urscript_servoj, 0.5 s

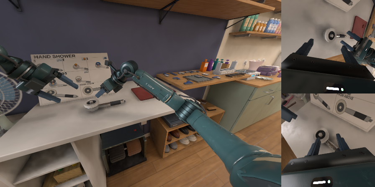R joints 77 20 -50 85 -109 72 0, 598 7 91, 45 63 -63, 81 -58 1, 53. L joints 85 36 -48 80 -87 92 44, 568 147 125, 27 -55 -79, -8 -83 55, 92. Torso joints 246. Base. Head -20 26. Camera 115 -32 304, 84 -31 -45, -34 -94 0
servoj([1.3418, 0.3558, -0.8801, 1.4857, -1.8983, 1.2559, 0.0040]) # right
rq_move(133) # right
servoj([1.4876, 0.6212, -0.8451, 1.3952, -1.5268, 1.6085, 0.7675]) # left
rq_move(42) # left
set_torso([0.246])
set_base([0.000, 0.000, 0.0000])
set_head([-0.3493, 0.4622])

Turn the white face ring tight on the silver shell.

servoj([1.3421, 0.4002, -0.8065, 1.3631, -1.6661, 1.3310, -0.3435]) # right
servoj([1.6138, 0.4675, -0.9719, 1.2605, -1.6240, 1.7208, 1.1198]) # left
set_head([-0.3475, 0.4626])
